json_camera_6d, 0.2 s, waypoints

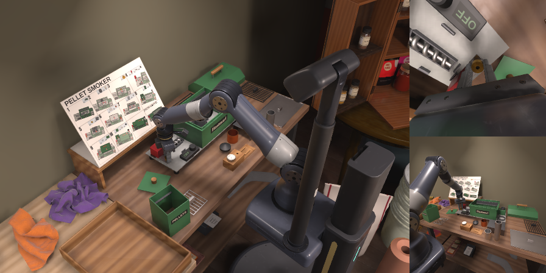R -164 91 1736, 1 75 66, 36 61 -70, 27. Base. Camera 1278, -1 -75 -66
{"arm": {"position": [-0.164, 0.091, 1.736], "rotation": [0.934, -0.247, 0.258, 0.356, 0.615, -0.703], "gripper": 0.027}, "base": [0.000, 0.000, 0.000]}

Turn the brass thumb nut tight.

{"arm": {"position": [-0.164, 0.091, 1.736], "rotation": [0.994, 0.059, -0.090, -0.107, 0.659, -0.744], "gripper": 0.019}, "base": [0.000, 0.000, 0.000]}
